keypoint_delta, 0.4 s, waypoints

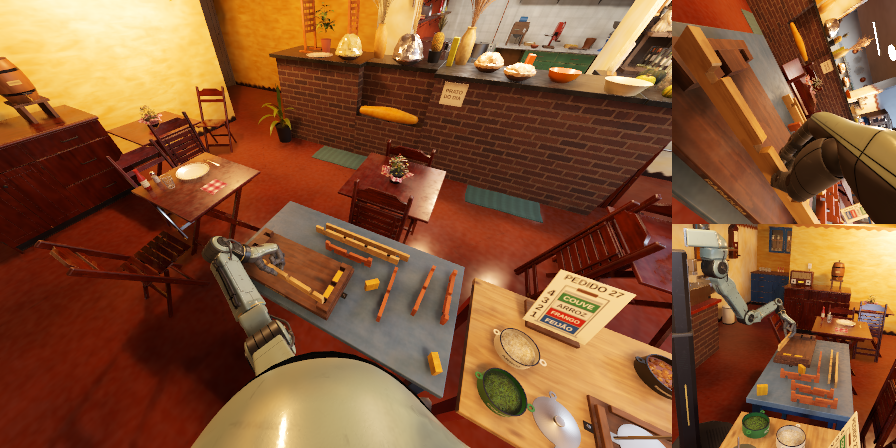R -236 773 493, 39 90 -21, 47 0 88, 7, tips 21 41 149, 27 68 151, 10 67 149, -14 52 67. Base. Head -7 46. Camera 887, 0 72 69, 100 0 0

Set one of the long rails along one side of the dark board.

R500503500503500507496500494t506540481i499476489m497483491r500500500
